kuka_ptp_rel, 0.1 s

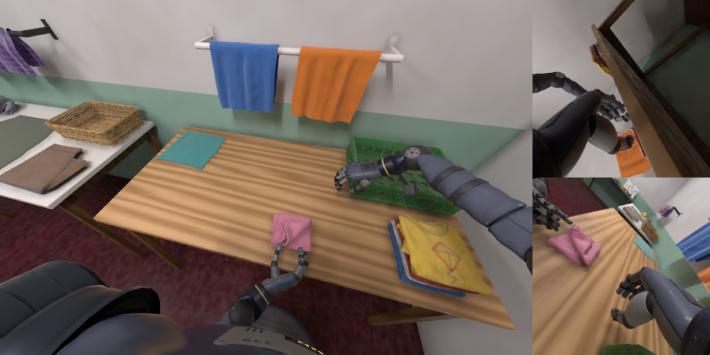R joints 69 42 -77 71 118 -63 -76, 589 -168 114, 7 14 -99, -2 99 14, 28, tips 15 26 124, 21 68 125, 4 68 125, -13 68 122, -28 70 109. L joints -38 1 -25 109 -48 20 -60, 347 -4 38, 100 3 4, -3 100 0, 46, tips 15 -16 124, 21 -77 125, 4 -77 125, -13 -78 122, -28 -80 109. Torso joints 698. Base. Head 14 48. Camera 126 19 628, 65 16 -74, 24 -97 0

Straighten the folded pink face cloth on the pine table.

R: GRIP(27.5)
L: PTP_REL {A1 -0.43, A2 -0.12, A3 0.04, A4 0.10, A5 -0.02, A6 0.26, A7 -0.26}
L: GRIP(46.5)
